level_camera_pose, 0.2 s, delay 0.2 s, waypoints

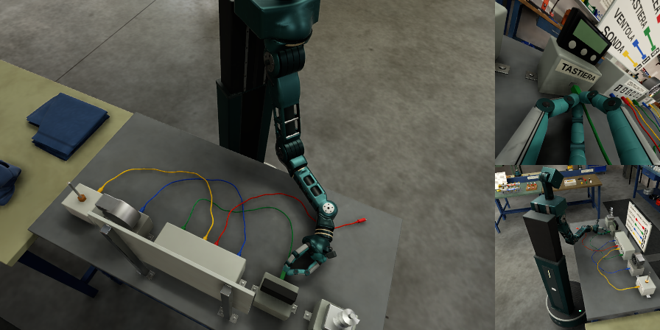R 179 989 254, -80 13 -58, -60 -8 80, 1, tips 0 -5 152, 10 5 153, -9 5 153. Base. Camera 1032, 4 83 55, 100 -5 0
R545747314420513442440492580001t500500500i500500500m500500500 B500500500

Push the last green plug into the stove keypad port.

R544748311420513442440492580000t500504498i492496496m508495495
